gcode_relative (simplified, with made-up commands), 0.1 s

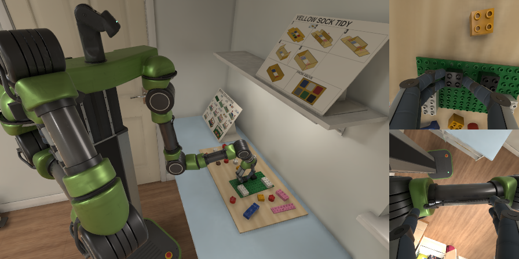R 248 -232 1394, 0 0 -100, 100 0 0, 126, tips 0 -75 146, 12 74 147, -12 74 147. L 394 537 820, -3 -5 -100, 46 88 -6, 29, tips 0 23 144, 12 -24 147, -12 -24 147. Base. Camera 726 -324 1699, -54 65 -54, 76 65 2

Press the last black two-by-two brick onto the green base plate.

T2 G91 G1 X-1.6 Y0.2 Z10.5 A0.0 B0.0 C0.2 S37.5
T2 M100 (thumb) 0.0 3.5 0.1
T2 M100 (index) 0.0 -3.6 -0.4
T2 M100 (middle) 0.0 -3.6 -0.4
